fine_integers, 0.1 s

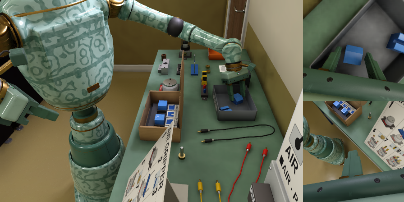R 452 -286 334, 0 62 -79, 100 1 0, 0. L 588 441 35, 33 -14 -93, -39 -92 0, 54. Base. Camera 906 -416 642, -58 57 -58, 74 67 -7
45183,-28578,33351,-18312,-18411,-6353,0,58839,44056,3517,29581,-5944,5420,5408,0,0,0

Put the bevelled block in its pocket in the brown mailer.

45181,-28579,33348,-18311,-18408,-6351,0,58768,44041,2957,29594,-5949,5433,5408,9,-19,1
